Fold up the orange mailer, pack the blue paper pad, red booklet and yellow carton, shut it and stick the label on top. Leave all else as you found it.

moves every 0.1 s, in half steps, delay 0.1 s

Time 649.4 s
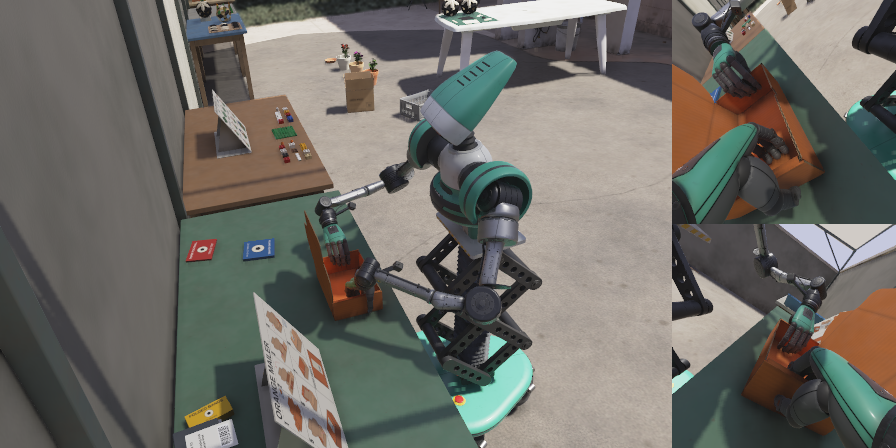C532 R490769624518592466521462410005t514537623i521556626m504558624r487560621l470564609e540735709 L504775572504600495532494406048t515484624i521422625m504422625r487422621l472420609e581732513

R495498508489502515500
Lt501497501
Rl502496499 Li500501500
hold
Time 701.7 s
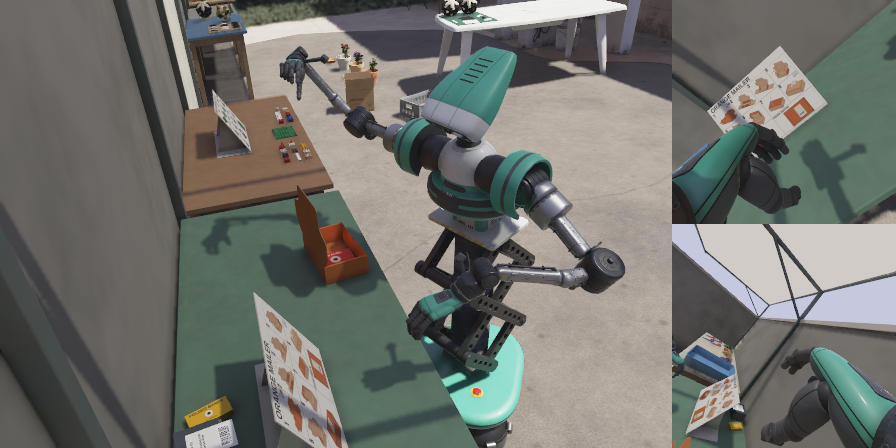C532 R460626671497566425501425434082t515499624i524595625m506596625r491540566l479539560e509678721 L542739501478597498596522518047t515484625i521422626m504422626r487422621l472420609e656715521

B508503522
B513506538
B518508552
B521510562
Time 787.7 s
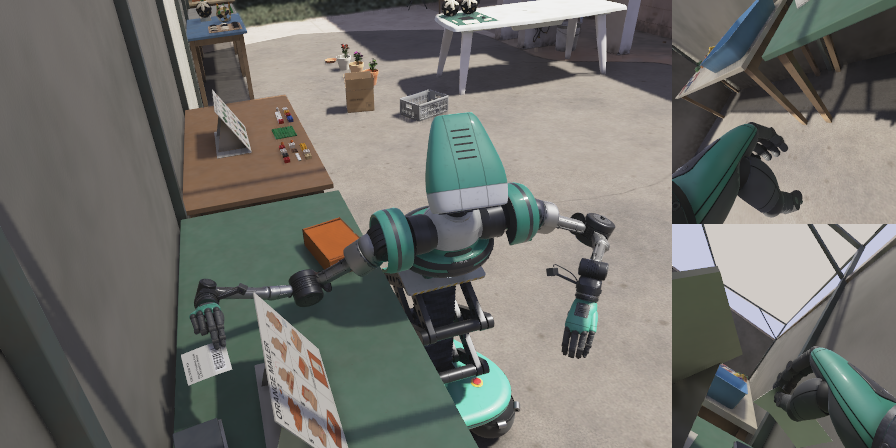C532 R415719480529546416515411457000t515541624i523553625m506553625r490543556l478542551e458754570 L647775518503600502551497586058t515490624i521417625m504416625r488416621l473414610e696745611

R500450500e507456479 L500448502e494454502
R502454498e505456486 L502454500500500500500e492458503
R502460498e505458490 L500458500e492458505
R500460500e505456492 L500460500e492458505
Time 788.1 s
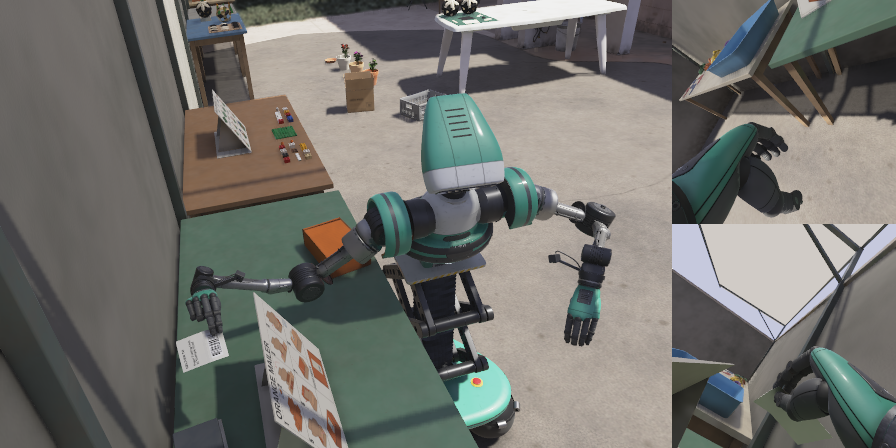C532 R415708480529546416515411457000t515541624i523553625m506553625r490543556l478542551e459745566 L647764518503600501551497586058t515490624i521417625m504416625r488416621l473414610e694735611

R500458500e503454492 L500458500e492458503
R502456500t503505498e503454492 L500458500e492458503
R502460498e503454492 L500460500e492460503
R502462498e505454492 L502462500e492460503
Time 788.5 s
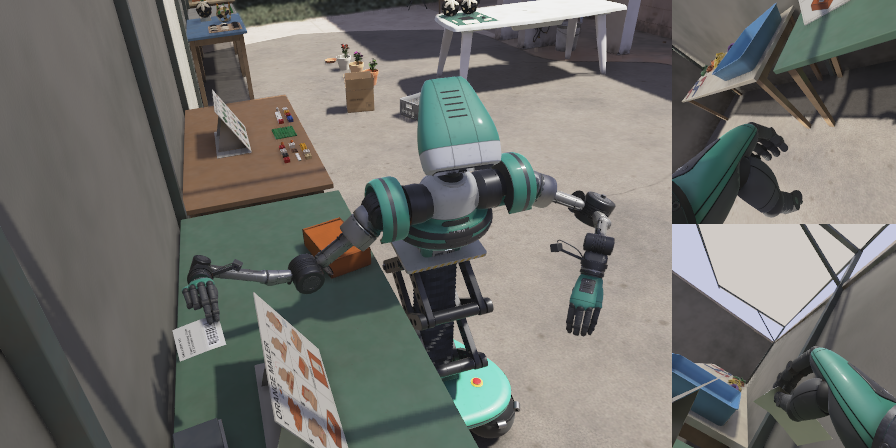C532 R415698480529546416515411457000t515541623i523553625m506553625r490543556l478542551e461736564 L647755518503600502551497586058t515490624i521417625m504416625r488416621l473414610e693726612

R502462498502500500500e505454492 L502460500e492458503
R502466498e507454489 L500466500e492460503
R500476498e507462489 L500478500502500500500e492468503
R500490498e505480490 Le496484500
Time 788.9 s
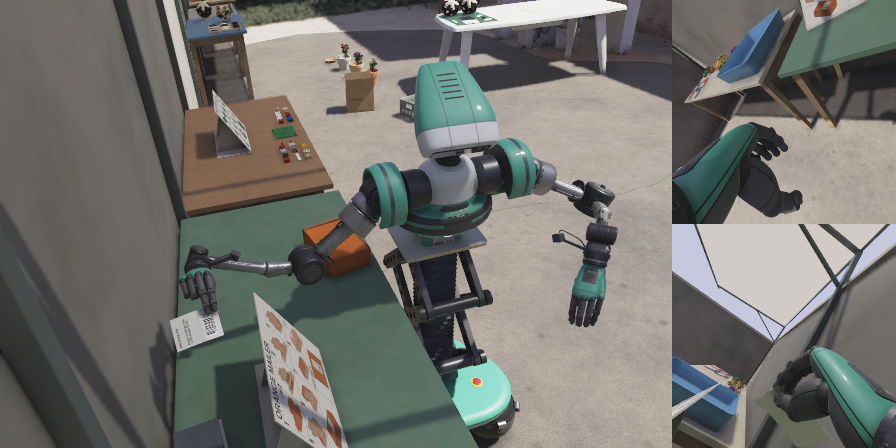C532 R415691479529546416515411456000t516541623i523553625m506552625r490543556l478542551e462726562 L647747518503600502551497586058t515490624i521417625m504416625r488416621l473414610e691717613

R502500498e503498492
hold
hold
L500496500
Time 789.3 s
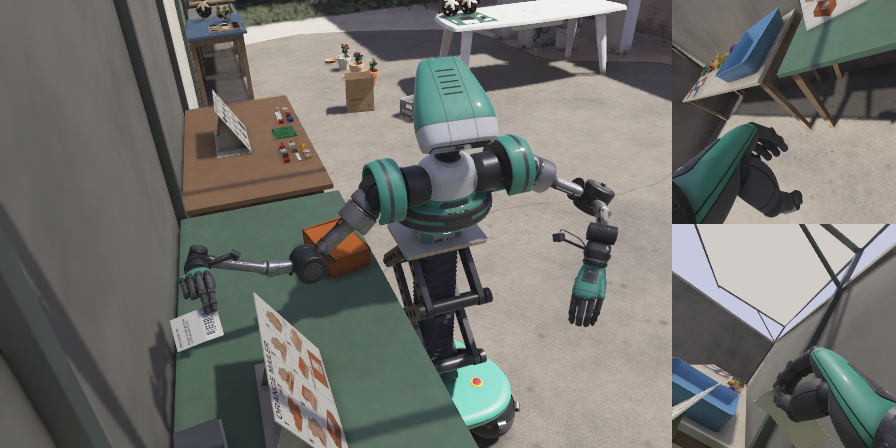C532 R416691479529547416515412456000t516541623i523553625m506552625r490543556l478542551e463724561 L647747518503600503551496586058t515490624i521417625m504416625r488416621l473414610e690715613

hold
B495503493
B486509479
R500496506500498500500 B475517461
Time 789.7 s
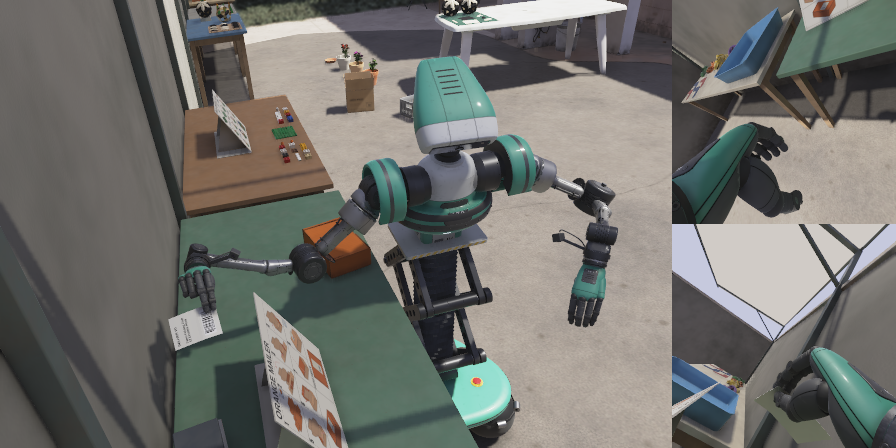C532 R414691482527547416514412455000t516541623i523553625m506552625r490543556l478542551e463724562 L646747517503600503552496585058t515490624i521417625m504416625r488416621l473414610e690715613

B465524447
R503488514 B459529438
B457530435
B458529436
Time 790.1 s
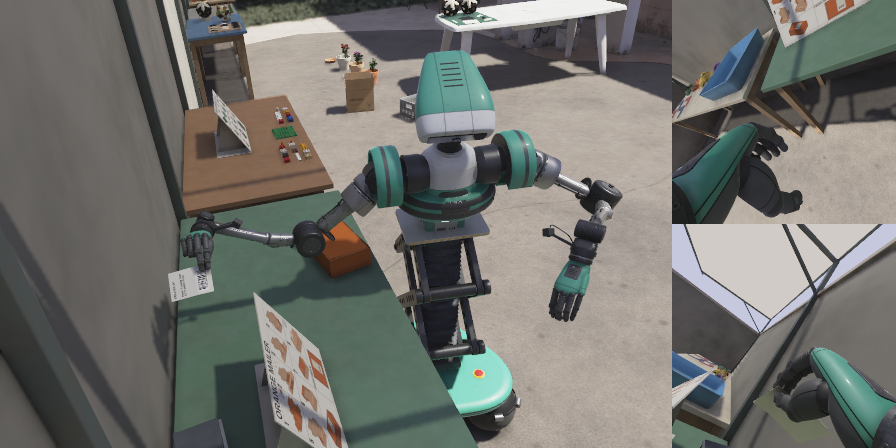C532 R402690528514547413507412454000t516541623i523553625m506552625r490543556l478542551e463723594 L636747525504600502565496576058t515490624i521417625m504416625r488416621l473414610e695715610

Rt501505499 B463526443
B471521455
B481513470
B492505486
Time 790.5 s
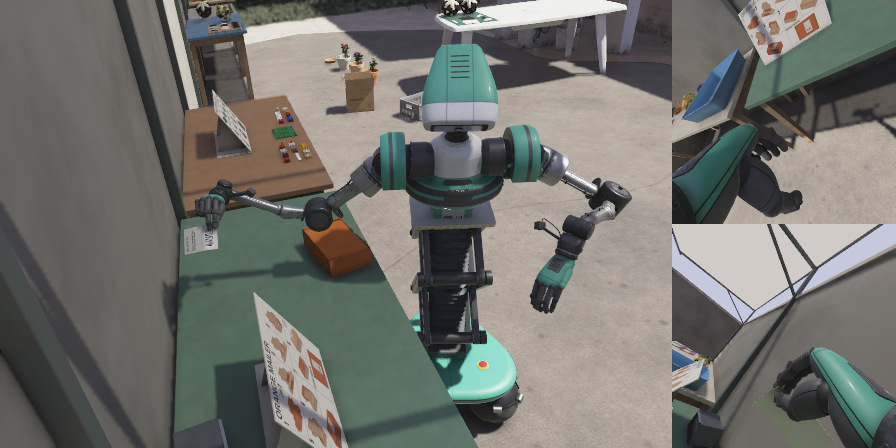C532 R398690572500546411500411454000t515541624i523553625m506552625r490543556l478542551e468723630 L629747532504600501576497565058t515490624i521417625m504416625r488416621l473414610e701715607

B497499492
B495497486
B490495473
B485494462
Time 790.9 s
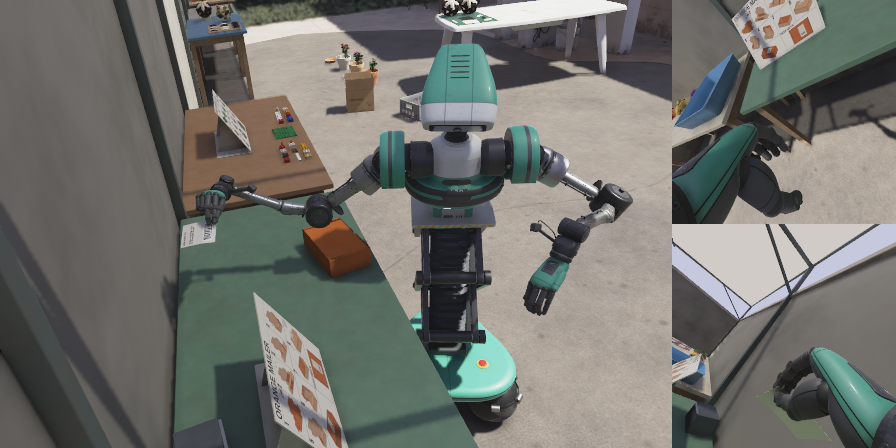C532 R394691580497547412498412453000t515541624i523553625m506552625r490543556l478542551e469724638 L624748531504600502579496561058t515490624i521417625m504416625r488416621l473414610e700715605

B480493452
B477493443
B475491436
B473490430
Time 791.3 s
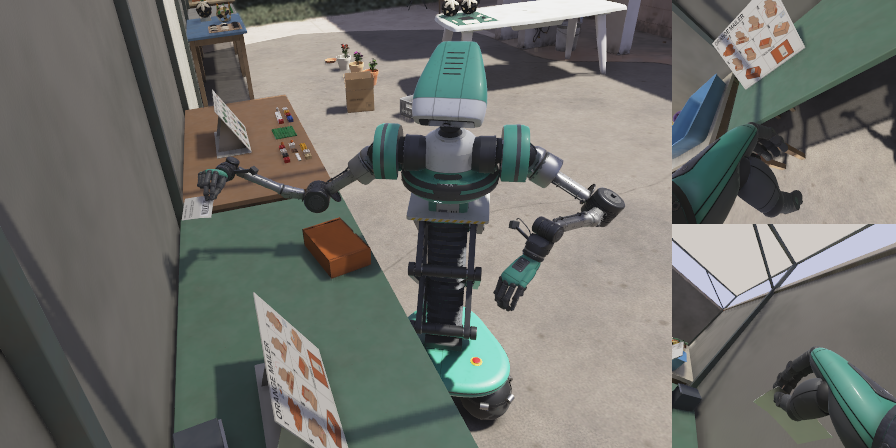C532 R385690620483547413491412454000t515541624i523553625m506552625r490543556l478542551e467723662 L604747537504600501587496548058t515490624i521417625m504416625r488416621l473414610e691715598

B471490425
B469490422
B469489421
B469489421
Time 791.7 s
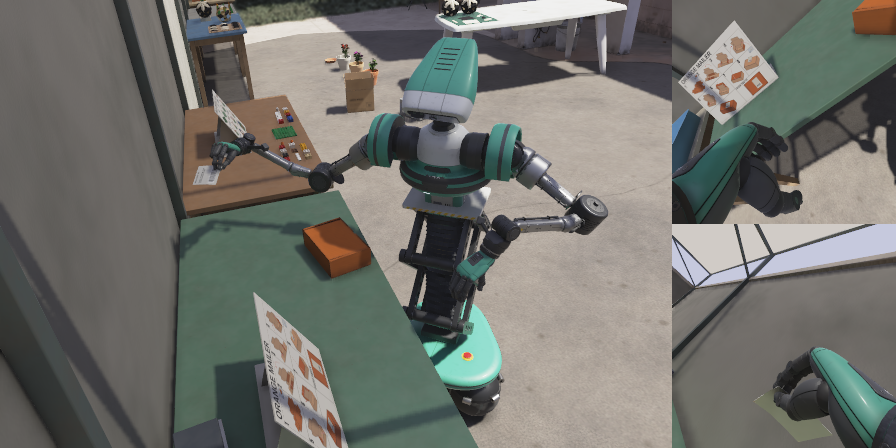C532 R381690679464547419481412457000t515541624i523553625m506552625r490543556l478542551e471723701 L576747549504600500596496527058t515490624i521417625m504416625r488416621l473414610e675715589

B470490423
B472491427
B474491433
B477491440
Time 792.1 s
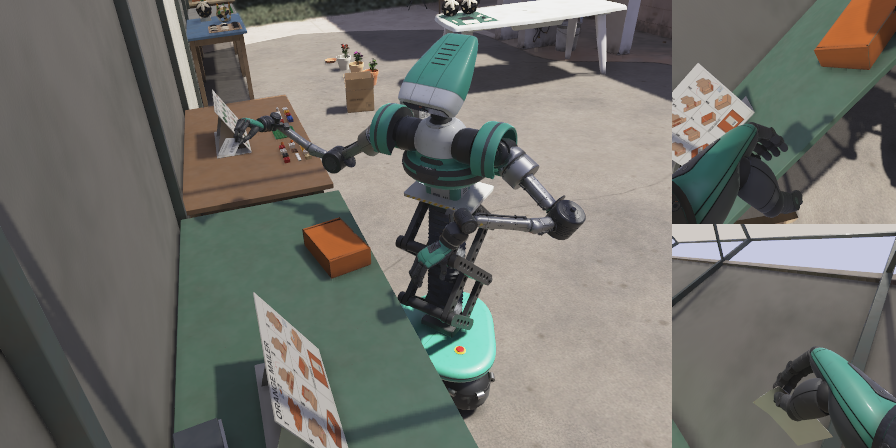C532 R391690738447547429472412463000t515541624i523553625m506552625r490543556l478542551e483723739 L551747567504600499600496505058t515490624i521417625m504416625r488416621l473414610e656715583

B480492448
B484494457
B488495468
B492497479
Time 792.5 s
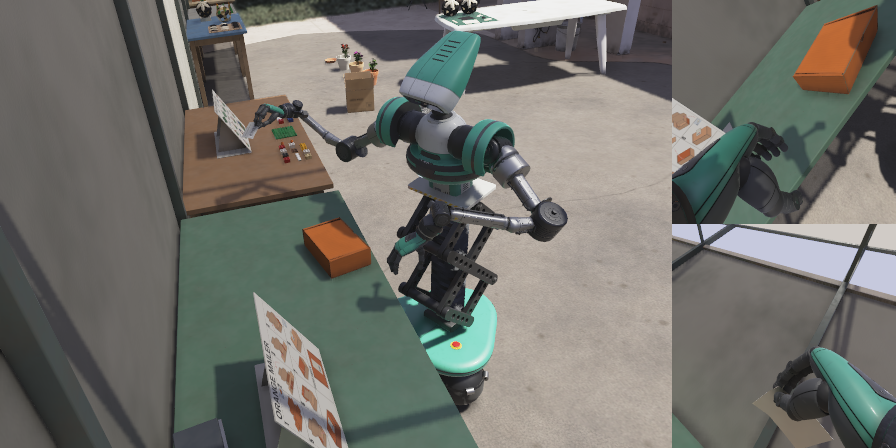C532 R405690775437547438466412468000t515541624i523553625m506552625r490543556l478542551e497723764 L538747581504600498599496490058t515490624i521417625m504416625r488416621l473414610e643715582

B496499490
hold
hold
hold
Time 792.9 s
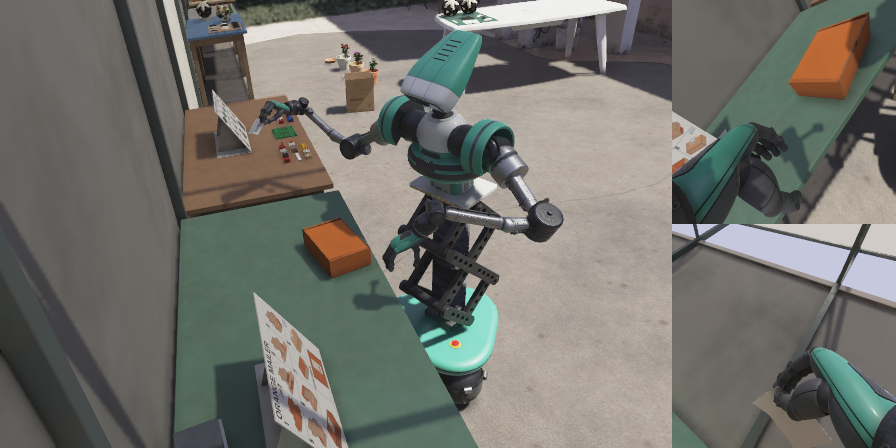C532 R408690780435547440466412468000t515541624i523553625m506552625r490543556l478542551e502723769 L536747584504600498599496488058t515490624i521417625m504416625r488416621l473414610e640715582

hold
hold
R527510458512492505500 L464496531500502500500t500495500i500505500m500505500r500504500l500503500
R550522414525484508500 L428494559500506502500t500489500i500511500m500510500r500510500l500509500
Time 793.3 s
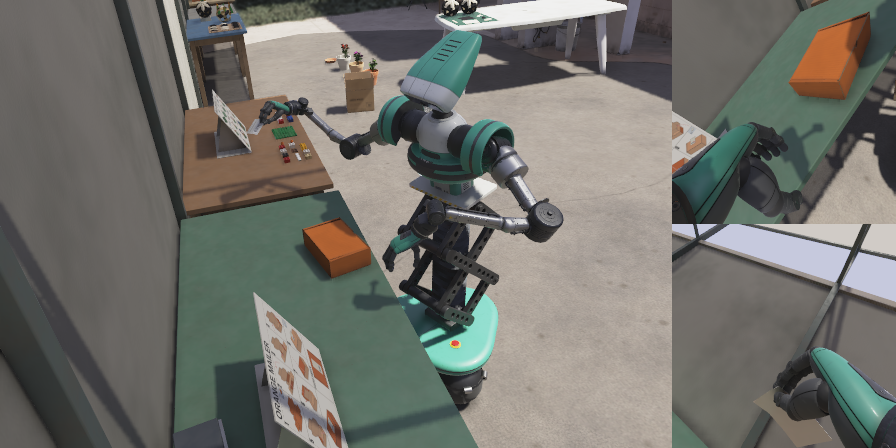C532 R408690780435547440466412467000t515541624i523553625m506552625r490543556l478542551e501723769 L535747584504600498599496488058t515490624i521417625m504416625r488416621l473414610e640715582

R559530398529480508500 L413494572500506502500t500488500i500511500m500512500r500512500l499510500
R561530397527476508500 L415494572500506502500t501491499i499504500m500502499r500506500l499506499
R563530399523474508500 L415492574500506502500t500501500m500501500r500501500l500499500
R563528401519474507500 L417492574502506502500t500499500i500501500m500502500r500502500l500502500
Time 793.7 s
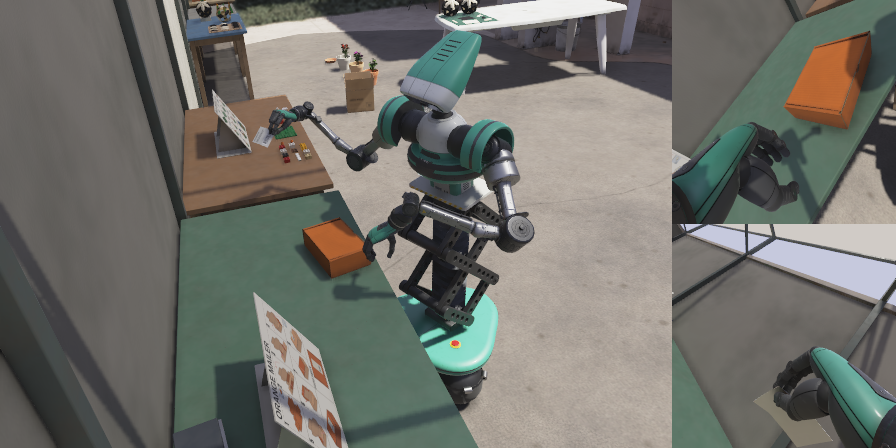C532 R421697758441555441478419446000t515541624i523553625m506552625r490543556l478542551e508734763 L517746600503600499598497483036t515478624i521427625m504425625r488426622l472424609e620724583

R563528399514472503500 L417492572502506502500t501489498i500507499m500506499
R563530399512472501500 L417492570500506504500t500500501i500501500m500501500r500502500l500501500
R563532401510470499500 L417492572500506504500t500495500i500502500m500502500r500501500l500501500
R563532401506470498500 L417494572500506504500t500505501i500498501m500500501
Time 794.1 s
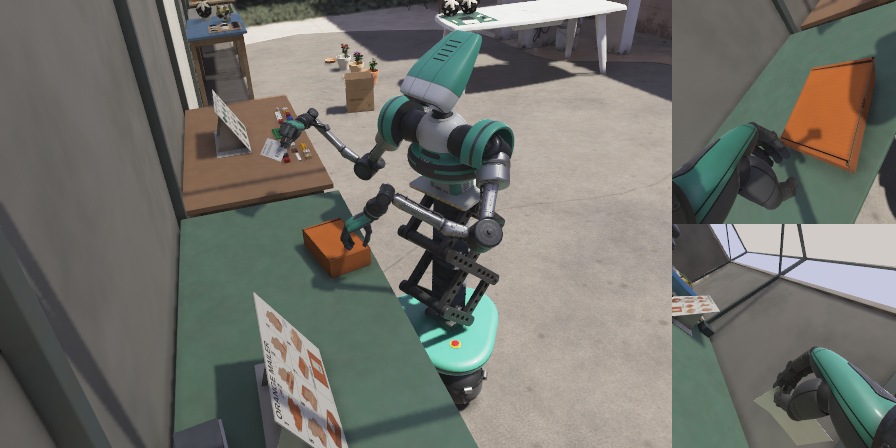C532 R435704736451561437492425434000t515541624i523553625m506552625r490543556l478542551e515742757 L499744616502600499598498478030t515474624i521430625m504428625r488428622l473425609e599728588

R563532401502468496500 L417494572500506504500t500502500
R561532401502468494500 L423494568502506502500
R561532401499466492500 L451494542
R563534403495466490500 L483498513500500502500
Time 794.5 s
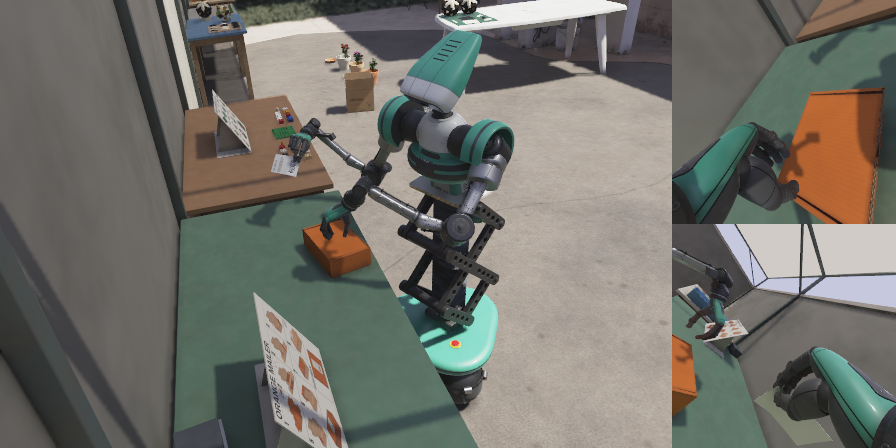C532 R448711715468564430504427432000t515541624i523553625m506552625r490543556l478542551e522748751 L482743631501600500596499474033t515477624i521429625m504429625r488428622l473426609e580726596

R563534401493466488500
R563532401493466488500 L504500498
R561534403491466487500e527512482
R559536404489464485500e526506498
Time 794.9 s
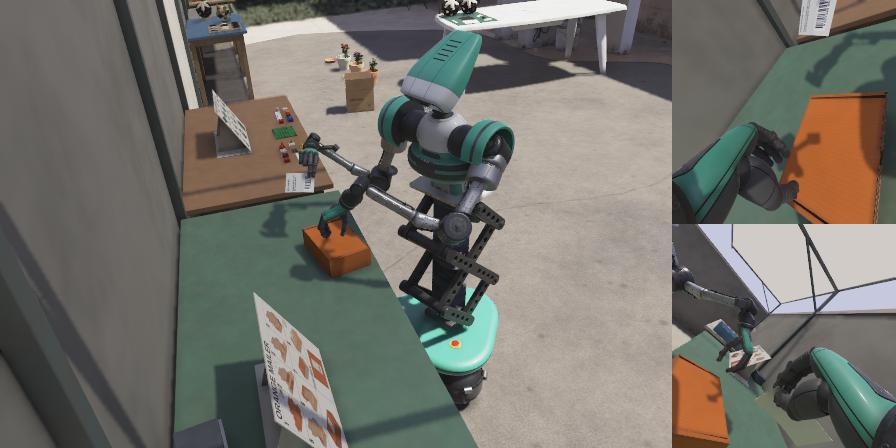C532 R462718694492562422515423438000t515541624i523553625m506552625r490543556l478542551e528752744 L481743631500600500597500474033t515477624i521429626m504429625r488428622l473426609e578726598

R559536404487464483500e519502511
R562538405487464481500e514504499
R560540408487468481500e507504491
R554542410487472483500e505502490
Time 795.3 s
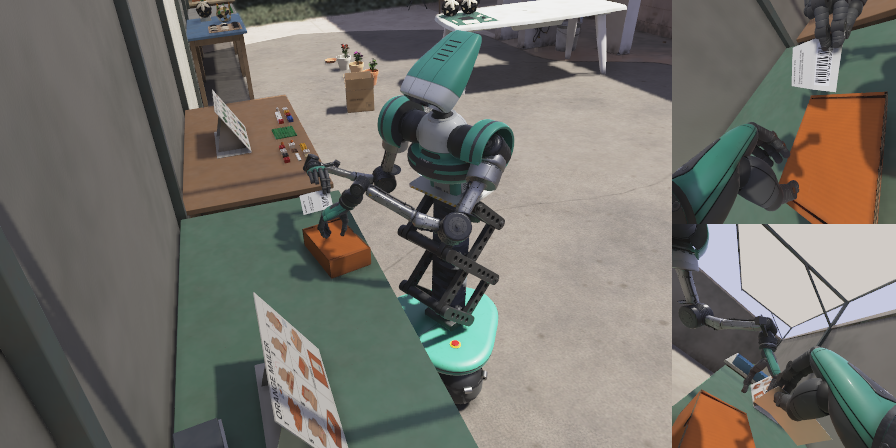C532 R476726673521553418519416450000t515541624i523553625m506552625r490543556l478542551e532753743 L481743631500600500597500474033t515477624i521429626m504429625r488428622l473426609e578726598

R545552423491482489500e504500500
R534556439496490494500e506500506
R520538467
hold
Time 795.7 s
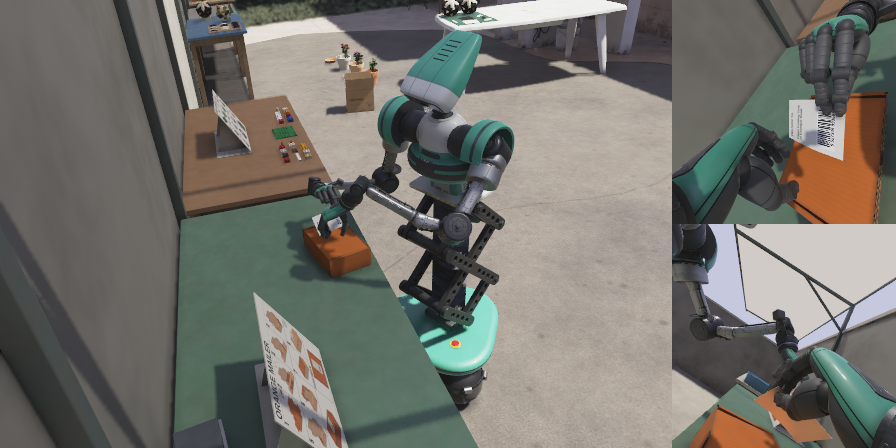C532 R486736658535547419518412457000t515541624i523553625m506552625r490543556l478542551e533753743 L481743631500600500597500474033t515477624i521429626m504429625r488428622l473426609e578726598

hold
hold
hold
Rt500506498
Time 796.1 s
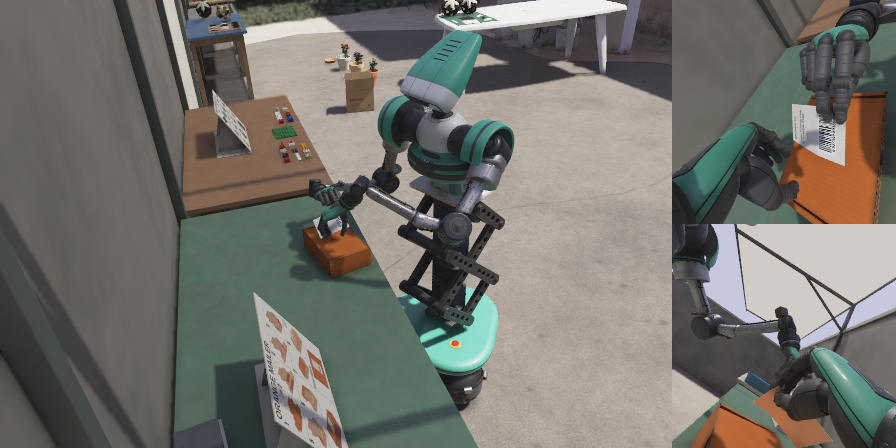C532 R486737657534547419518412457000t515541624i523553625m506552625r490543556l478542551e533753742 L481743631500600500597500474033t515477624i521429626m504429625r488428622l473426609e578726598

hold
hold
R504520502500498500500
R506538506500496500500
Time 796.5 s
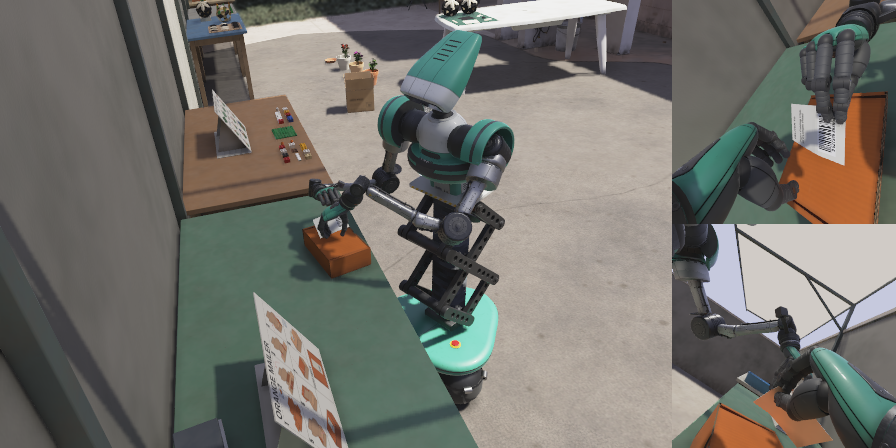C532 R486737657534547419519412457000t515541624i523553625m506552625r490543556l478542551e533753743 L481743631500600500597500474033t515477624i521429626m504429625r488428622l473426609e578726598

R505544510
R501538514498498498500 L498500504
R497534516496498498500 L490510533
R495530518496498498500 L480522564
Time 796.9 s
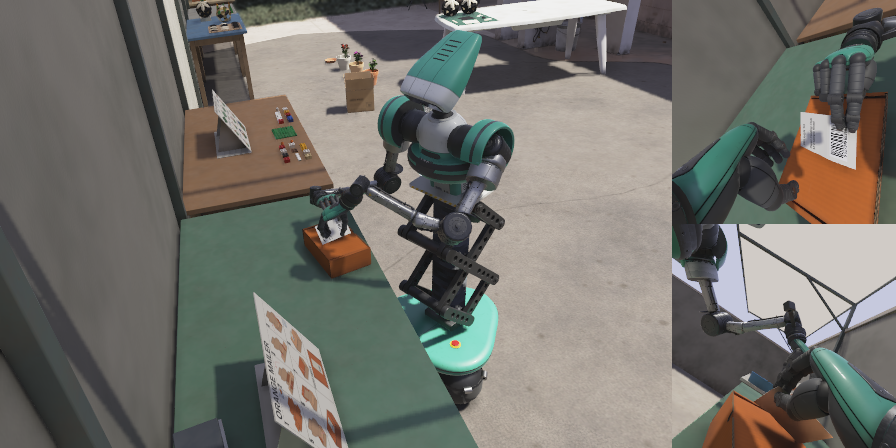C532 R486746660537545419519411458000t515541624i523553625m506552625r490543556l478542551e535753743 L481743632500600500597500475033t515477624i521429626m504429625r488428622l473426609e578726598

R493528519496500498500 L476528580
R493526517496500498500 L473528578
R495524514496500498500 L478532564
R497522512496500498500 L485538547
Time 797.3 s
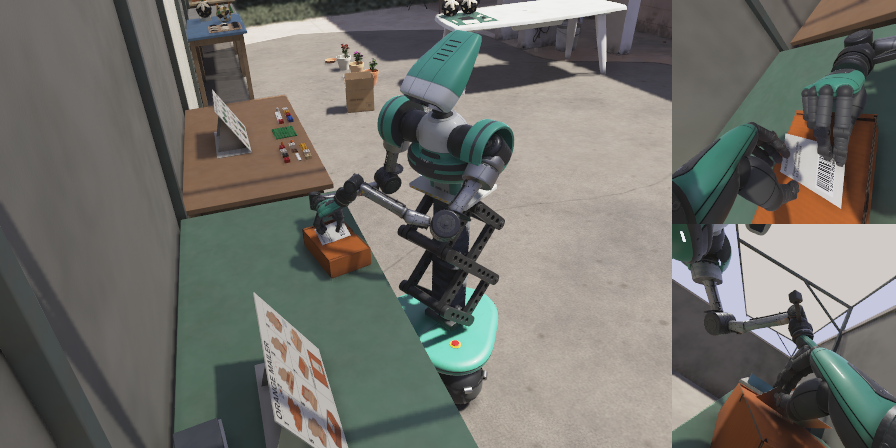C532 R485752663537542417517409462000t515541624i523553625m506552625r490543556l478542551e536753743 L476749648501600500597499474033t515477624i521429626m504429625r488428622l473426609e572728606

R499514508 L494540525
L499538508
L502532500
R502498500t502507498i499496499 L502528498
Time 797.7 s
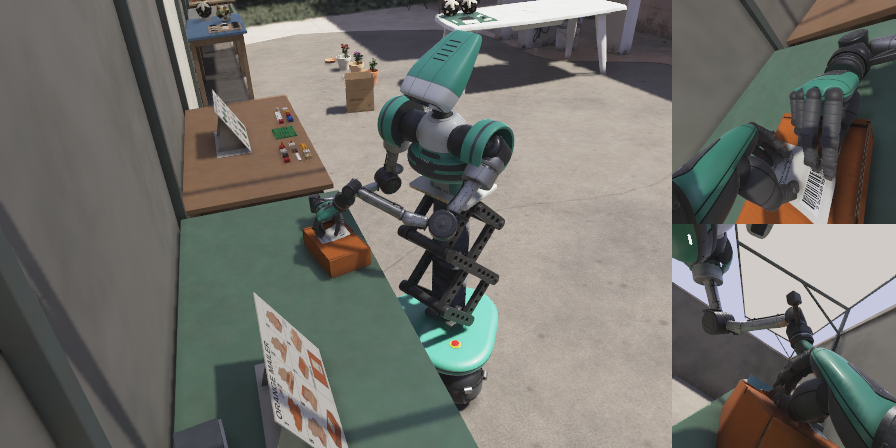C532 R485755665537541417517409463000t514539624i523554625m506552625r490543556l478542551e536753743 L474757653500600500597500474033t515477624i521429625m504430625r488428622l473426609e571730610

Rt502509497m500499500 L504526498
Rt503510497 L504524496
Rt503511497i500497499 Lm500498501
Li500498501
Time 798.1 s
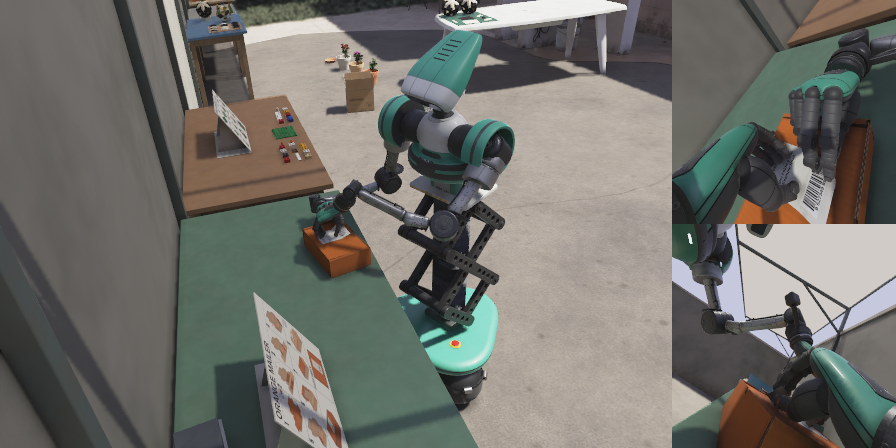C532 R485755665537541417517409463000t514538624i523553625m506551625r490543556l478542551e536753743 L474757653499600500597501474033t515478624i521430625m504431625r488428622l473426609e572731610

Rt502508498i500498499 Lm500497501
R500496500t501502499i500499500
R500492500t500499500i499500500m500501500 Lt499499501m500496501
R500492500t500499500i499501500m500502500 Li501497501
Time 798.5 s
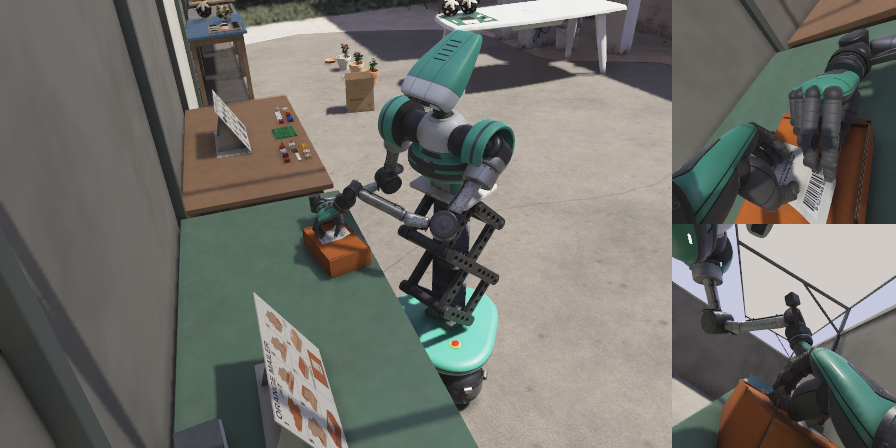C532 R485754665537541417517409463000t514537625i524554625m506551625r490543556l478542551e536753743 L474757653498600501597502474033t515478624i521430625m504430625r488428622l473426609e572731610

R498494500t501499500i500502500m500503500
R498494500t501499499i500503500m500503500 Lm500497501
R498494500t502496499i500506500m500507500r500499501l500499501
Rt503496499i500506500m500508500r500500503l500500503 Lt499500500
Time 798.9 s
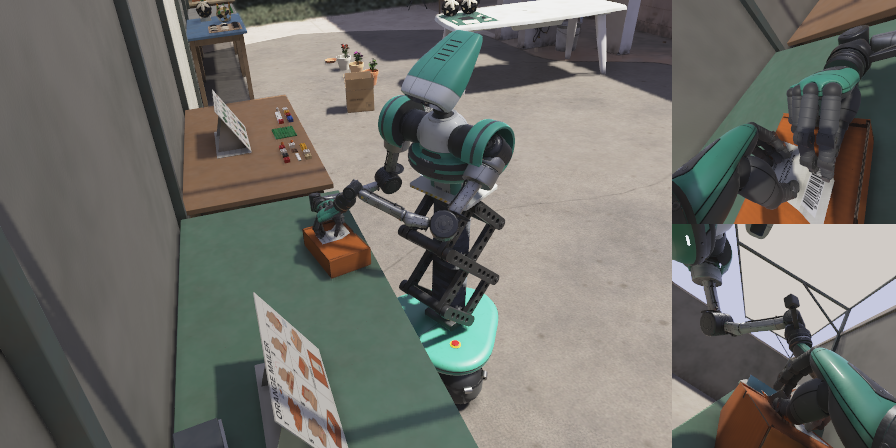C532 R485753665537541417517409463008t512533625i523556625m506554625r490543556l478542551e536753743 L474757653499600500597501474033t515477625i521430625m504429625r488428622l473426609e572731610

Rt504497499i501505500r500499505l501498505 Li500497501
Rr500497505l500499503
Rt503501499r500498506l501498505
Rt503503499i500501500r500500503 Lm500498501
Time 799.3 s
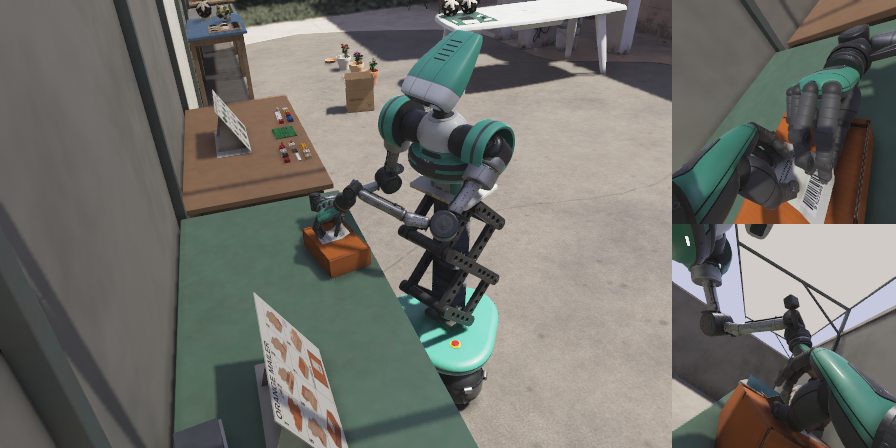C532 R485753665537541417517409463019t514527624i524561625m506561625r490541561l478540555e536753743 L474757653499600500597501474033t515477625i521430625m504429625r488428622l473426609e572731610

R496500506r500501503l501499503
R497498514t503504500r500500502l500500502 Li501496500
R499498520t503505500 Lt499501499
R500496526t504507500
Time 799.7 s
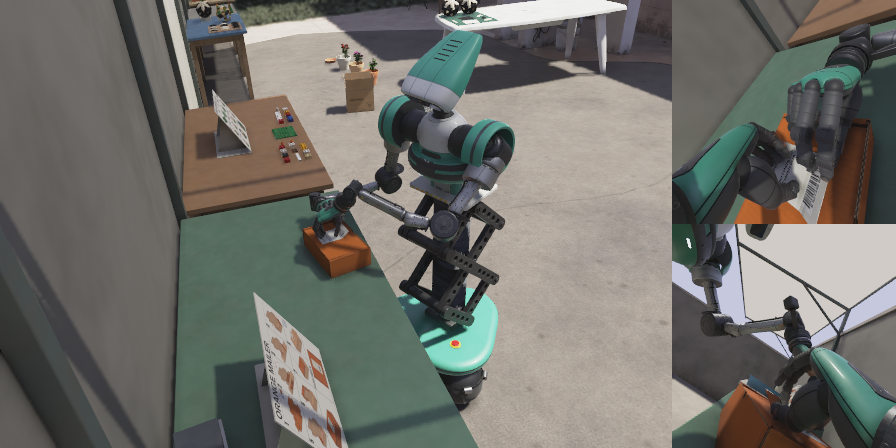C532 R485753666538541417517409463020t514527624i524562625m506562625r490541565l478539559e536753743 L474757653499600501597501474033t516477625i521429625m504428625r488428622l473426609e572731610

R497496536 Lm500499502
R493494545t502504499 Lt498500500i500497501m500498501
R478476556t498500500 Lt499494499i499501500m500500501
R459456567 Lt500488498i499504500m500502500
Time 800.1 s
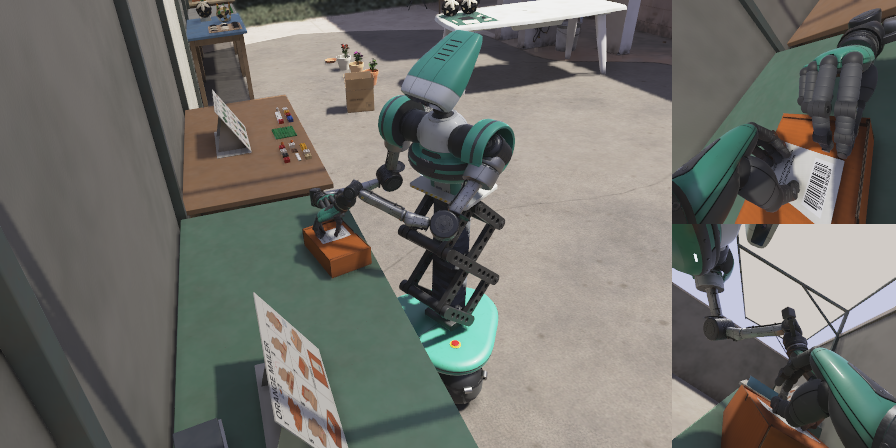C532 R485751674538541417517409463014t517533624i524562625m506562625r490541566l478539560e537753747 L474757654498600500597502474033t516478624i522429625m504429625r488428622l473426609e572731610

R437446575508500503500t498498500 Lt500484497i499507499m500503500
R421444574517500507500t499499500
R415446572525498510500e417456546 Lt499510502i500498501m500498501
R420450566527498512500
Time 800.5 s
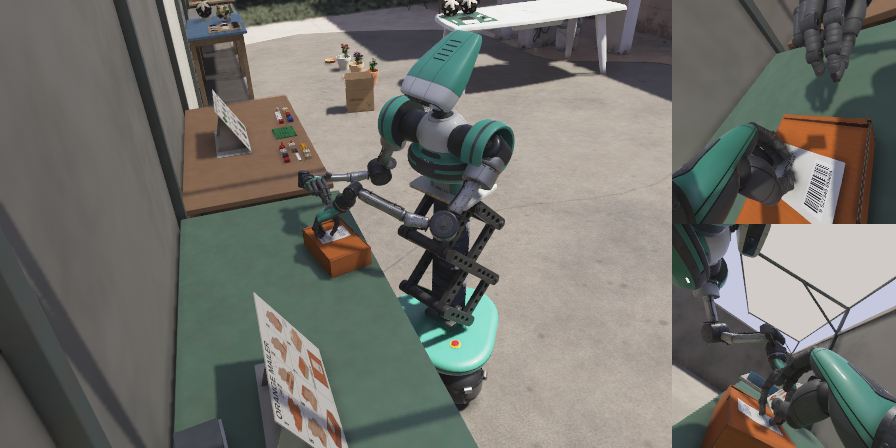C532 R471740691536549421520413455015t515532624i524562625m506562625r490541566l478539560e528748754 L474757654498600501597502474016t516463621i521432624m504432624r488428622l473426609e572731610

R449468542517500507500 Li500496502m500496502
Lt500508502
Lt500507501i500496501m500496501
Lt500507501i500496501m500496501
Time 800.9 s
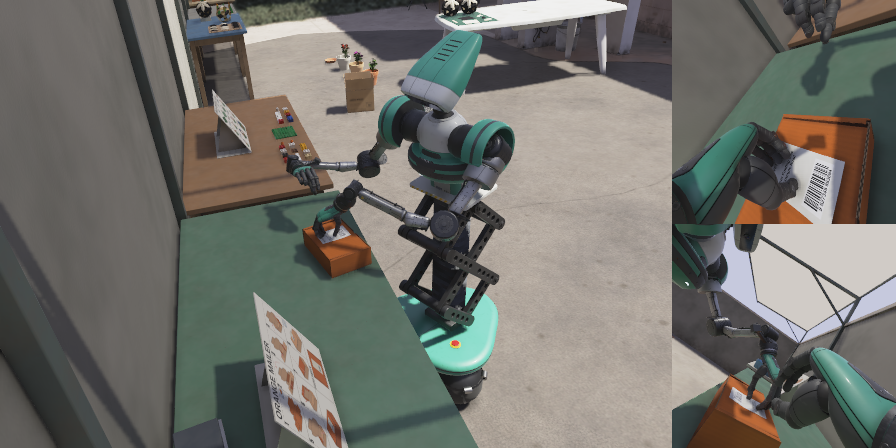C532 R463735698534558426524419447016t515532624i524562625m506562625r490541566l478539560e516741760 L474757654498600501597502474029t515474624i521430625m504430625r488428622l473426609e572731610

hold
Lt500507501
R496502498
R494504496 Lt500506501m499497502
Lt500506501i499496501
hold
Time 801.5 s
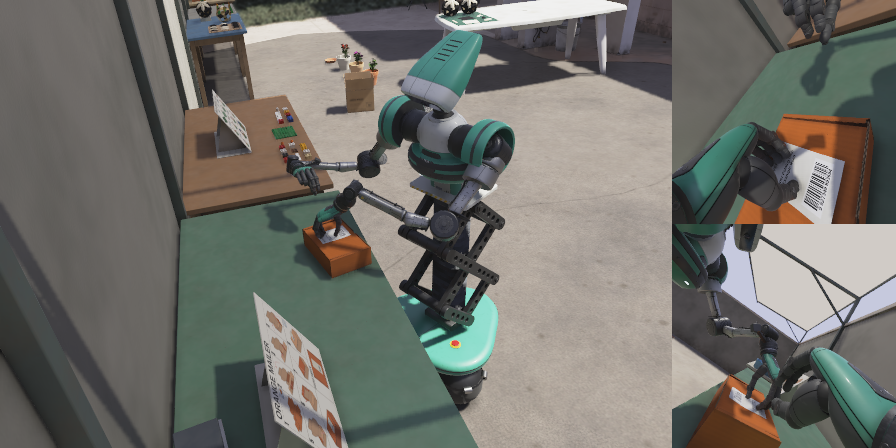C532 R462735698534558426524419447016t515532624i524562625m506562625r490541566l478539560e516741760 L474757654498600501597502474032t515477624i521430625m504429625r488428622l473426609e572731610

Lt500506501
Li500495501
Rt500494500i500506500m500506500 L502514494t500505501m500496502
Rt500489500i500511500m500512500 L502496496500500498500
Rt500484500i500516500m500517500 L504480502500506500500
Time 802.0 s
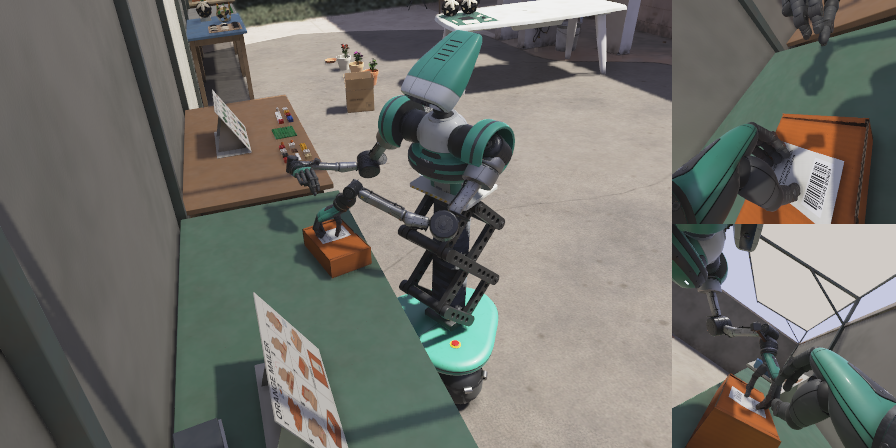C532 R462735698534558426524419447021t515529624i524565625m506564625r490541566l478539560e516741760 L474757654499600500597501474038t515481625i521428626m504428626r488428622l473426609e572731610

Rt500482500i500517500m500518500 L517470509500520500500t500497500i500499500
R502498500500500502500t500481500i500518500m500518500 L531474516500536500500t500495499i500503499m500502499
Ri500513500 L539486519500546498500m500503498
L541498519500548498500
